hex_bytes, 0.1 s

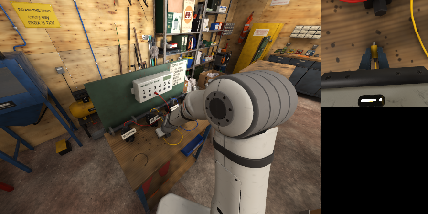R 4 587 455, -24 91 34, 83 0 56, 13. Base. Head 18 38. Camera 1482, 0 61 79, 100 0 0

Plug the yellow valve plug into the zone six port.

82481B7BC800800800FFF800800800800800
